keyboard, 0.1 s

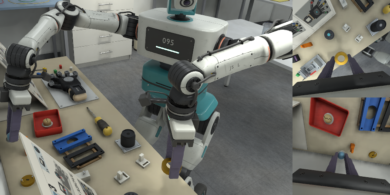R -383 558 657, -21 97 -15, 58 0 -82, 27. L 103 512 514, 0 100 0, -7 0 100, 53. Base. Camera 616, 3 52 86, 100 -7 0

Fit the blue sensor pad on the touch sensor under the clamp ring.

R> d11 r16 w1 x4 L> x10
